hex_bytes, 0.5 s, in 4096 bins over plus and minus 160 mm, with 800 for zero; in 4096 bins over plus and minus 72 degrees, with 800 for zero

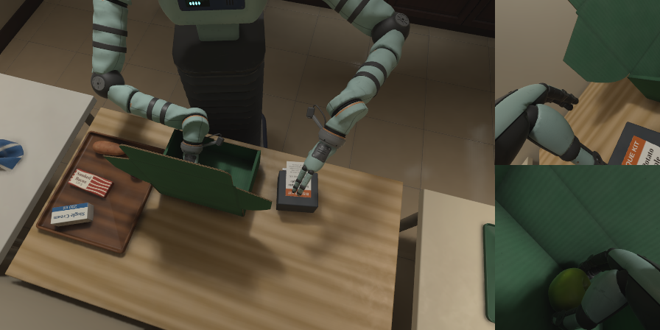R -192 874 312, -6 97 -21, -26 -22 -94, 52, tips 13 7 104, 18 73 105, 4 71 105. L 137 709 265, -13 97 -22, 49 26 83, 81, tips 13 10 103, 20 -89 104, 5 -89 105. Base. Camera 903, -2 92 39, 100 2 0

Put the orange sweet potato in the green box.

8008008008008008003427FF7CB80180182D80180082D800800800800800800800000800800800800800800800800800800800800
